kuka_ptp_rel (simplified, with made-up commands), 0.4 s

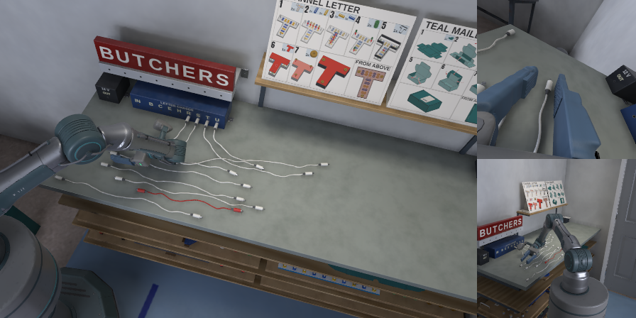R joints 48 68 72 48 97 20, 518 -260 46, 15 93 -35, 98 -9 17, 33. Torso joints 167. Base. Camera -294 -729 1255, 57 1 -82, 12 -99 7

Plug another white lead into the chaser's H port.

PTP_REL {A1 -0.93, A2 1.22, A3 1.49, A4 0.94, A5 -2.51, A6 -1.49}
GRIP(19.4)
